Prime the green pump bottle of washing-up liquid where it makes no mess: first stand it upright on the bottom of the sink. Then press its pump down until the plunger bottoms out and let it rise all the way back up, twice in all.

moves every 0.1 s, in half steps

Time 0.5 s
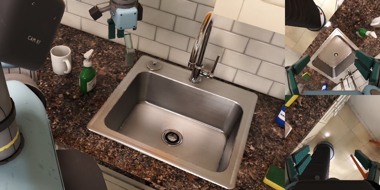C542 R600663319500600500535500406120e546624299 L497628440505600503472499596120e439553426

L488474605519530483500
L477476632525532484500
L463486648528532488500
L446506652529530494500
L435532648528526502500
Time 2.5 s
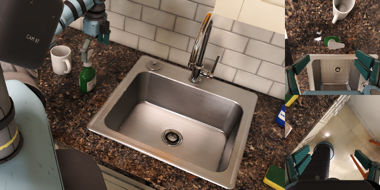C542 R599663319500600500535500406120e546624299 L472671491496600502541500591120e438626444

L491544503509500522500
L489558504514500528500
L487564506515498531500
L487566506515498531491
L489564504512500526500
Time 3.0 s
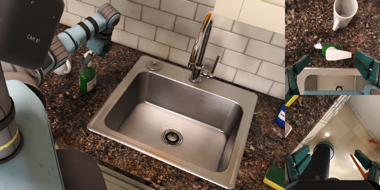C542 R599663319500600500535500406120e546624299 L469687493472595512540501592114e447637440

L493558503509502518484
L494550501507502509500
L496540501
L496522501
L500506500502500500500
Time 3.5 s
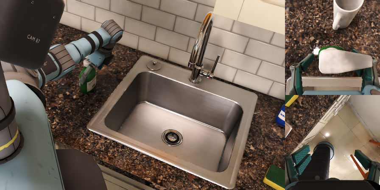C542 R599663319500600500535500406120e546624299 L468697493466593515541500591103e451642437

L500500500
L500500500500500500460
L500500500500500500460
L500498500500500500460
L500498500500500500460
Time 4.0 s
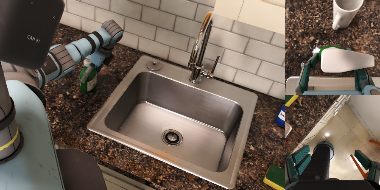C542 R599663319500600500535500406120e546624299 L468697493466593515540500591075e451642437

L498500500500500500490
L498500500500500500490
L500496498500500500490
L500482498
L500464500
L500452500
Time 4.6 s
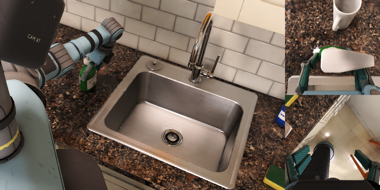C542 R599663319500600500535500406120e546624299 L468694493466593515541500591075e450641437

L498448498
L498466498
hold
hold
hold
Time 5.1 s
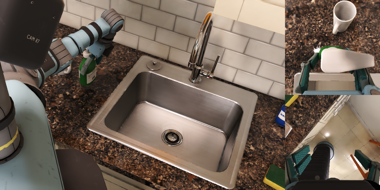C542 R599663319500600500535500406120e546624299 L468687493466593515540500591075e449639439

L505498497502504500500
L509496493500508500500
L516496490500514500500
L524496488500520500500
L531498481500528500500
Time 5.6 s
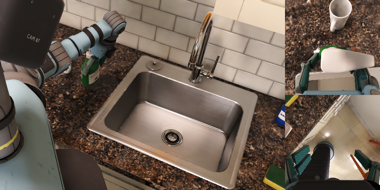C542 R599663319500600500535500406120e546624299 L471687492467593519549500587075e449641438

L538498478498534500500
L542498478498536500500
L542498480500536500500
L542500478500536500500
L542498478500536500500
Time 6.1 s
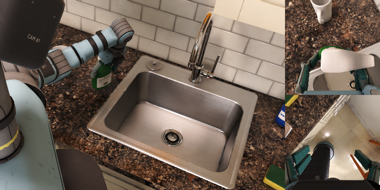C542 R599663319500600500535500406120e546624299 L482687487475593528575500566075e449645435

L542498478500536500500
L540498478500536500500
L542500476498536500500
L542498478498536500500
L542498478500536498500
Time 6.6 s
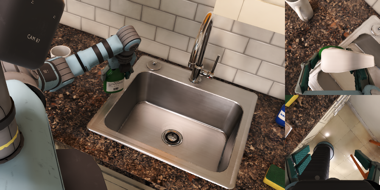C542 R599663319500600500535500406120e546624299 L493687481485593535593501537075e452649432

L540498478500536498500
L540498478500536500500
L542498478500536500500
L542502478500536500500
L542506476500536500500
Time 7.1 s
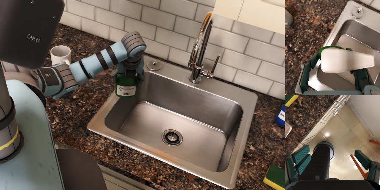C542 R599663319500600500535500406120e546624299 L504688476498593538600501504075e454653428

L542510478500536498500
L542516478500536498500
L542528476498536500500
L540540476500536500500
L536560479500532498500
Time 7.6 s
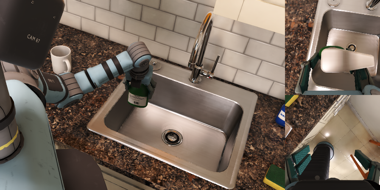C542 R599663319500600500535500406120e546624299 L516694470510593536596501471075e458657423

L529582482500526498500
L518594489500516498500
L507604493
L499606496
L496598497
